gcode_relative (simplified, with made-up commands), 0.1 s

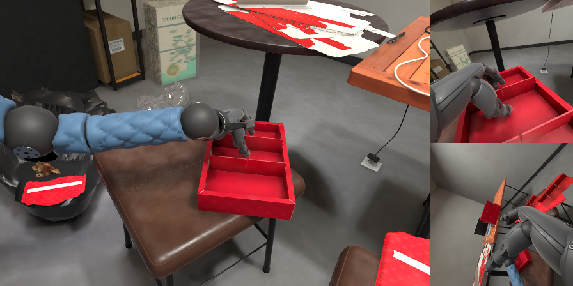R 532 135 931, 24 96 14, 94 -19 -28, 96, tips 17 -13 122, 29 106 124, 6 107 125, -18 107 121. L 706 685 527, 42 25 -87, 17 -97 -20, 54, tips 17 -12 123, 27 -82 125, 6 -82 125, -16 -82 121. Camera 768 115 975, -19 75 -63, 96 28 4

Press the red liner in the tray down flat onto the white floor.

T2 G91 G1 X0.0 Y-0.6 Z-4.0 A-0.1 B0.4 C0.1 S53.9
